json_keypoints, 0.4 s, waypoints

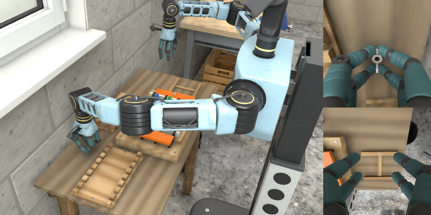R 484 -341 140, 0 0 -100, 0 -100 0, 50, tips 19 -34 131, 19 33 131, -19 33 131, -19 -34 131. L 587 218 -16, 1 0 -100, 100 -9 1, 0, tips 19 8 130, 19 -8 131, -19 -7 131, -19 8 131. Base. Camera 38 969 836, 27 -76 -59, -93 -36 4
{"right": {"points": [483.7, -340.7, 260.0, 483.8, -305.4, 140.0, 484.0, -375.8, 139.9], "thumb": [18.5, -33.6, 131.1], "index": [18.6, 33.0, 130.9], "middle": [-18.6, 33.4, 131.1], "ring": [-18.6, -34.1, 131.4]}, "left": {"points": [586.1, 218.7, 104.0, 596.7, 217.4, -15.9, 576.8, 219.2, -16.1], "thumb": [18.6, 7.7, 130.3], "index": [18.6, -7.8, 130.9], "middle": [-18.6, -7.4, 131.2], "ring": [-18.6, 7.9, 131.2]}, "base": [0.0, 0.0, 0.000]}

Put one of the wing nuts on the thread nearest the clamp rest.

{"right": {"points": [483.4, -341.7, 259.9, 483.2, -305.3, 140.2, 483.3, -376.7, 139.7], "thumb": [18.5, -34.0, 131.4], "index": [18.6, 33.1, 131.0], "middle": [-18.6, 33.2, 131.2], "ring": [-18.6, -34.4, 131.3]}, "left": {"points": [586.1, 218.4, 134.4, 596.8, 217.1, 14.5, 576.8, 219.0, 14.3], "thumb": [18.6, -5.6, 123.1], "index": [18.6, 13.4, 118.6], "middle": [-18.6, 15.9, 117.7], "ring": [-18.6, -15.3, 117.6]}}
